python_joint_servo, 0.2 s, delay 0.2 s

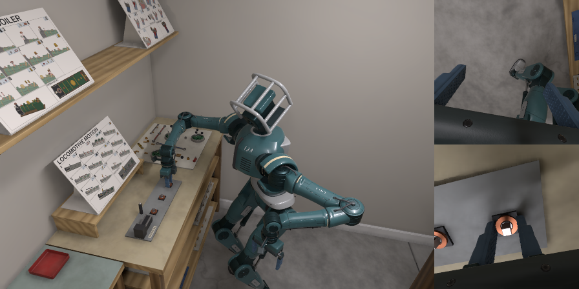R joints 84 46 -91 104 -96 86 -87, 452 -191 24, 0 0 -100, -56 -83 0, 29. L joints 90 122 -101 141 -98 83 -135, 189 420 33, 0 0 -100, 42 -91 0, 110. Torso joints 357. Base. Camera 695 1104 1107, -31 -78 -54, -93 36 2
right.servo_j([1.457, 0.799, -1.586, 1.822, -1.674, 1.494, -1.521])
right.gripper.move(0.029)
left.servo_j([1.573, 2.130, -1.758, 2.467, -1.716, 1.455, -2.361])
left.gripper.move(0.110)
torso.move(0.357)
base.move(0.000, 0.000, 0.000)

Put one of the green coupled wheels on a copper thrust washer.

right.servo_j([1.467, 0.800, -1.579, 1.825, -1.665, 1.505, -1.520])
right.gripper.move(0.044)
